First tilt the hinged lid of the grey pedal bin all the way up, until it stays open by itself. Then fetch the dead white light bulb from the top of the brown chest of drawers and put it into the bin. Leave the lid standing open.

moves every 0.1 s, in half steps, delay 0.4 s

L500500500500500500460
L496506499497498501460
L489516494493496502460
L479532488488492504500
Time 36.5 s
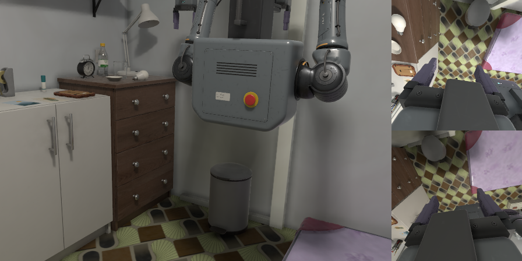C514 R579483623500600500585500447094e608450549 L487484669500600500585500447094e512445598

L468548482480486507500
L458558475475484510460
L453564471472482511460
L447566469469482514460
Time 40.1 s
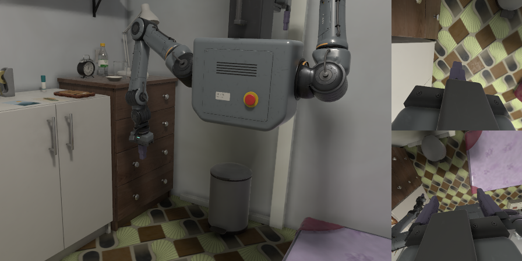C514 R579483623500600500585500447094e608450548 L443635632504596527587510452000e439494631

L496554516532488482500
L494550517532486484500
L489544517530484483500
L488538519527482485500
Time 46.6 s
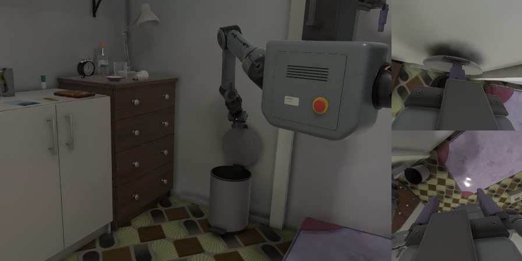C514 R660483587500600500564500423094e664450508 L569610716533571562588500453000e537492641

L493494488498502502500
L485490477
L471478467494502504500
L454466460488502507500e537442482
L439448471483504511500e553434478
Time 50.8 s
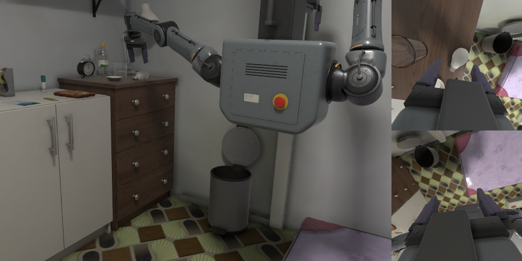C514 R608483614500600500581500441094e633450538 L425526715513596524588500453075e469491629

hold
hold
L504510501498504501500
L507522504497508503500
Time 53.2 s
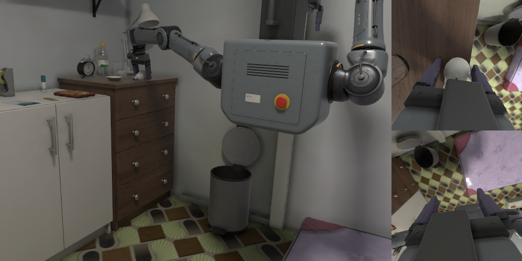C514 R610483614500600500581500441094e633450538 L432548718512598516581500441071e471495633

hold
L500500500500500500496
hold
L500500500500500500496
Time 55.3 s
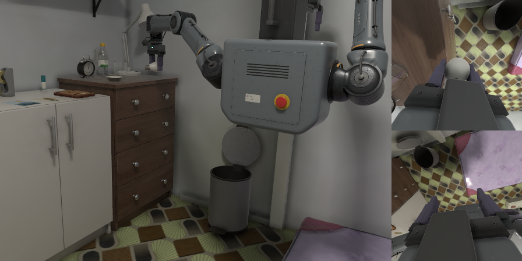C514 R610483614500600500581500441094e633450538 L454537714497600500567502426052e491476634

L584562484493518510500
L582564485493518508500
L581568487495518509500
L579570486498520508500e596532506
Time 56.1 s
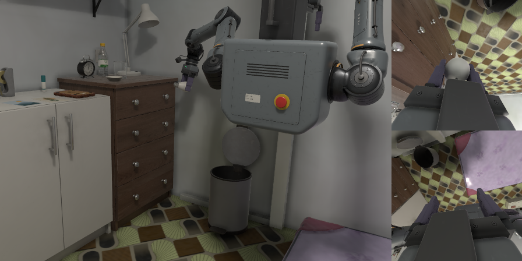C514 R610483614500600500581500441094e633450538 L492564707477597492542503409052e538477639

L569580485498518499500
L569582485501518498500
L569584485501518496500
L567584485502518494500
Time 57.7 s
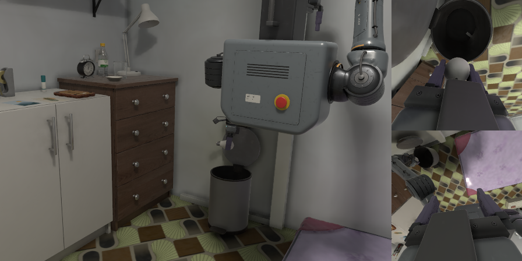C514 R609483614500600500581500441094e633450538 L550637693492600502489501401052e575518636

L526520491499506496500e507522490
L509506498e501506496
hold
L499498502
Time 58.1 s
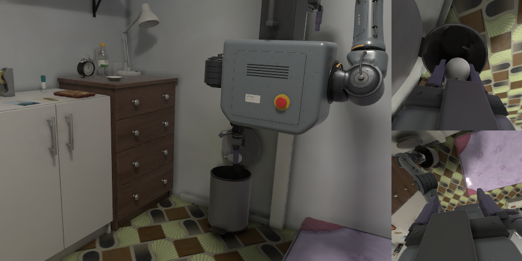C514 R610483614500600500581500441094e633450538 L562652689502600500478500402052e575532636

hold
hold
L500512500
L500528500
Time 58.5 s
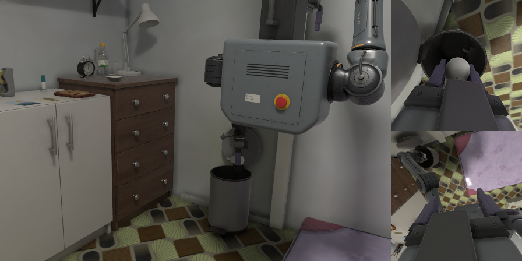C514 R609483614500600500581500441094e633450538 L564654688503600499476500403052e576534635

L498548499
L498562501e481556501
L498574499e478570496
L500578500
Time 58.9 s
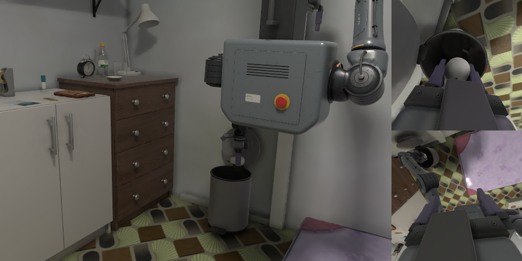C514 R610483614500600500581500441094e633450538 L564655688503600499476500403052e576535635

L500580500
L499578502502500501500
L499576502
L499570502
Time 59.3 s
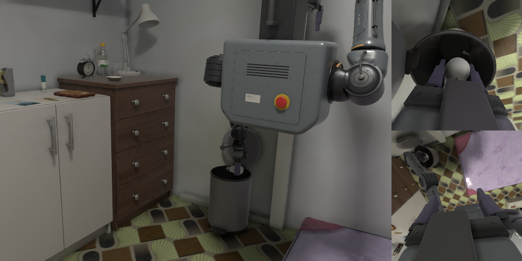C514 R610483614500600500581500441094e633450538 L564670688503600499476500403052e571547635

L499552502e437562494
L500534500
L502518499
hold
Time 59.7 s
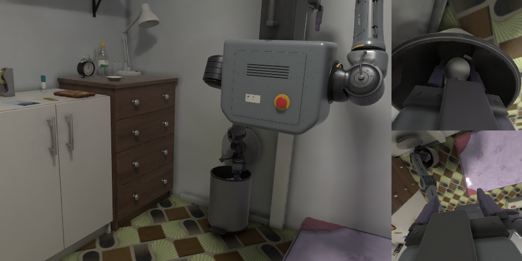C514 R610483614500600500581500441094e633450538 L564689689502600499476500403052e557566636

hold
hold
hold
hold
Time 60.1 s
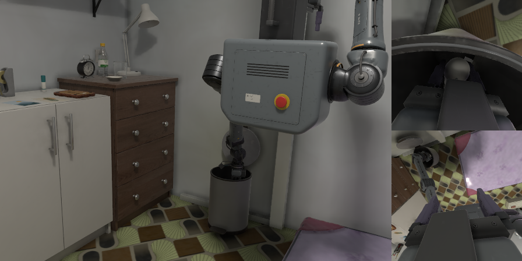C514 R610483614500600500581500441094e633450538 L563694688503600500476500403052e549572635

R500506500e500506500 L500506500e498508501
R500516500e500518500 L500516500e498518501
R500528500e500530500 L498528499e499528502
R500538500e500538500 L500538500e494540500
R500548500e496540499 L500546500e479552500
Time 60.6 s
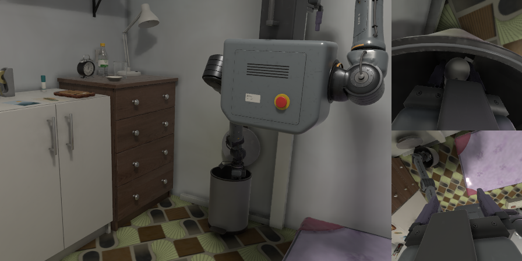C514 R610483614500600500581500441094e633450538 L564694689503600500476500403052e550572635

R500550500e496538499 L500550500e471558498
R500544500e498538499 L500544500e484548499
R500536500e500538500 L499536502e501536502
R500536500e500538500 L501536502e502536501
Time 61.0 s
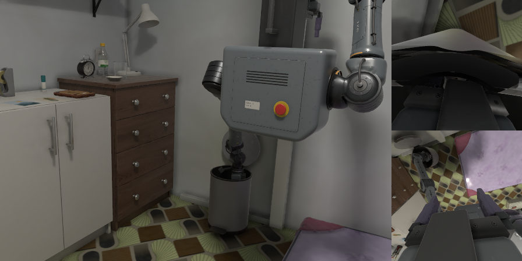C514 R610490614500600500581500441094e633455538 L564701689503600500476500403052e548578635

R500536500e502540501 L502538501e504536501
R500538500e500540500 L498540499e500538500
R500538500e500540500 L500538500e504536501
R500540500e500540500 L500538500e500540500
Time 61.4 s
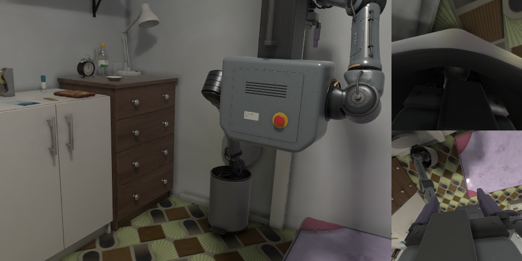C514 R609500614500600500581500441094e632464538 L563710689503600500476500403052e545589635

R500540500e500540500 L502538501e496542501
R500540500e500540500 L500540500e496540501
R500538500e500538500 L500540500e498538501
R500536500e501538498 L500538500e502536501
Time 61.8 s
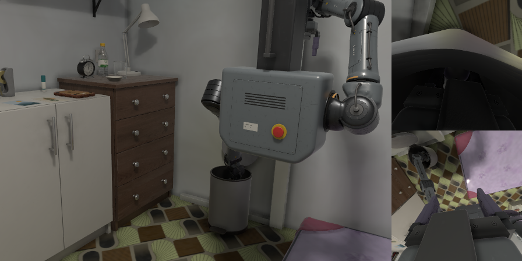C514 R609509614500600500581500441094e632475538 L564720689503600500476500403052e545600635

R500536500e501540498 L500536500e504536501
R500538500e500540500 L502538501e504538501
R500538500e502540501 L500538500e506536502
R500534500e502540501 L498534499e514530502
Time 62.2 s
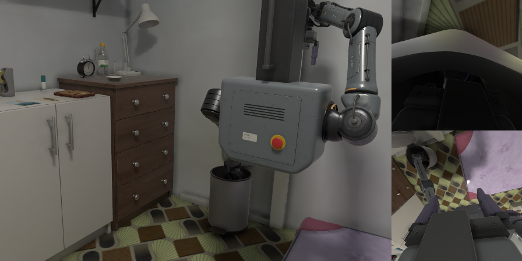C514 R609518614500600500581500441094e632483538 L563729689503600500476500403052e545608635

R500526500e504540501 L499524502e530518505
R502516501e504526501 L501514502e522510504
Le506504502
R500500500 L500500500
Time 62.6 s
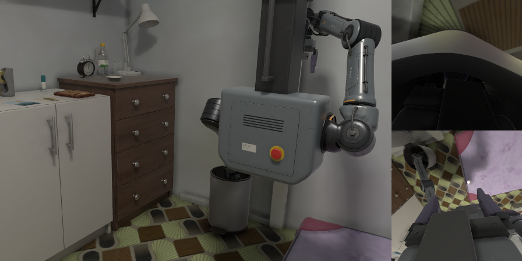C514 R609526614500600500581500441094e632492538 L563737688503600500476500403052e546616635

hold
hold
hold
L500500500500500500525
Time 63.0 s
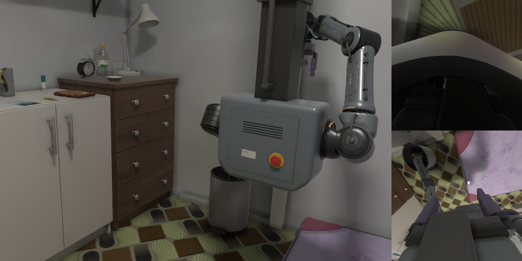C514 R610528614500600500581500441094e633495538 L564738689503600500476500403052e550617635

hold
hold
hold
hold
hold
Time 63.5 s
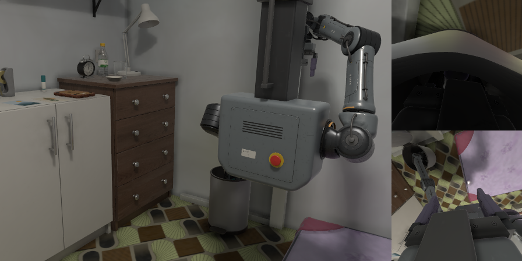C514 R610528614500600500581500441094e633495538 L563739689503600500476500403052e550617635

L500494500
L500480500
L502464501
L502448501
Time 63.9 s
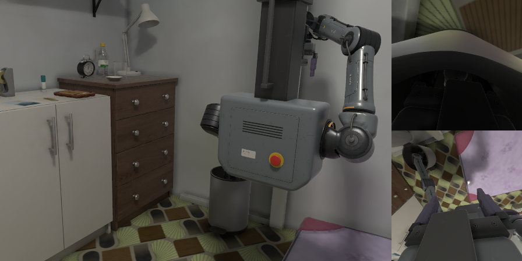C514 R610528614500600500581500441094e633495538 L563739689503600500476500403077e550617635

L502434501
L500424500
L498414499
L500404500
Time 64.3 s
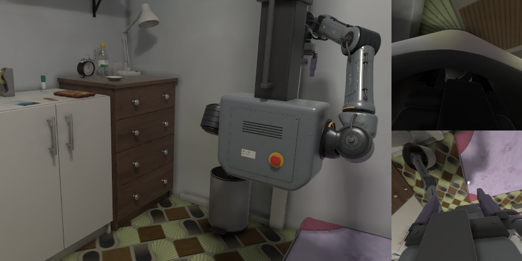C514 R610528614500600500581500441094e633495538 L564733689503600500476501403077e556612635

L500396500
L500394500
L500394500
L500394500
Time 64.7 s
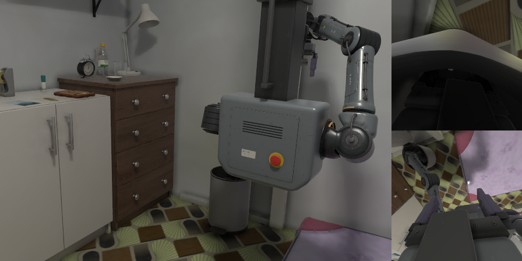C514 R610528614500600500581500441094e633495538 L563715689503600500476501403077e570598634

L498394499
L500394500
L497394503
L490396505
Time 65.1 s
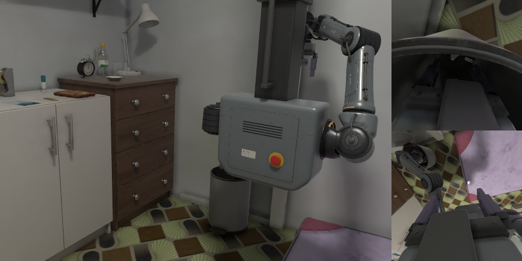C514 R610528614500600500581500441094e633495538 L564688689503600500476501403077e581578630

L475410513498500499500e482434511
L455436524497500497500e459444533
L445458529497500495500
L455474524
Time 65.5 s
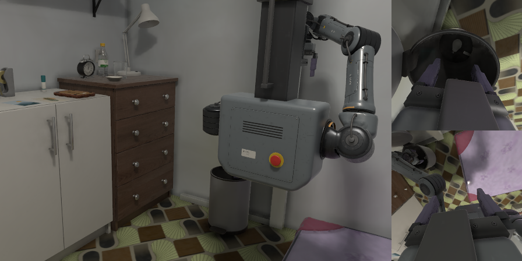C514 R610528614500600500581500441094e633495538 L563668689503600500476501403077e584567628

L475486513499502498500
L493496504
hold
hold
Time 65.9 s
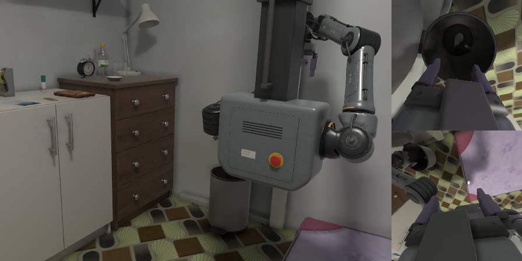C514 R609528614500600500581500441094e633495538 L554655694505600499476500403077e578555632

hold
hold
hold
hold
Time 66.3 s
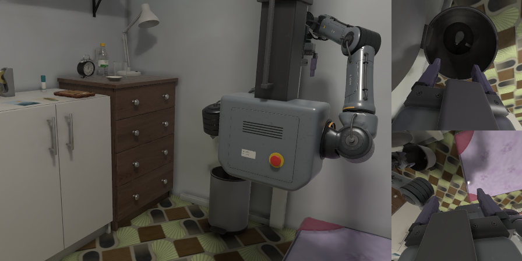C514 R610528614500600500581500441094e633495538 L552653695506600498475500403077e575555635

hold
hold
hold
hold
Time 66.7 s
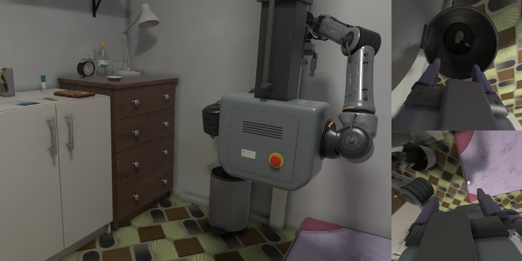C514 R610528614500600500581500441094e633495538 L552653695506600498475500403077e575555635

hold
hold
hold
hold
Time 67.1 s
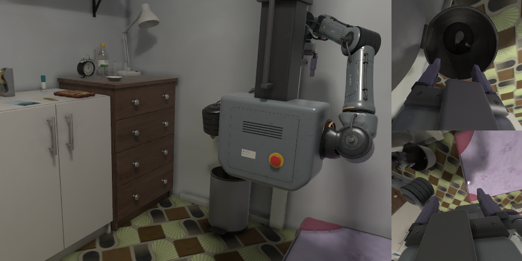C514 R610528614500600500581500441094e633495538 L552653695506600498475500403077e575555635

done
